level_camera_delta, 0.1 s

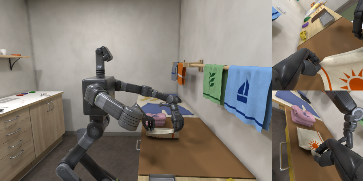R 82 490 1128, 12 99 11, 73 -16 67, 0, tips 16 42 123, 21 56 125, 4 57 125, -12 49 121, -28 53 109. L 278 491 1117, 1 100 -1, -14 2 99, 0, tips 16 -43 122, 20 -58 125, 4 -56 124, -12 -52 122, -28 -54 110. Base. Camera 1390, 0 18 98, 100 1 0

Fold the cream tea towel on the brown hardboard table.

R502487518499489501500t501511496i499492497m500496499r500500500l500500500 L502486515499501500500t501487494i500511496m500503499r500500500l500500500 B500500500
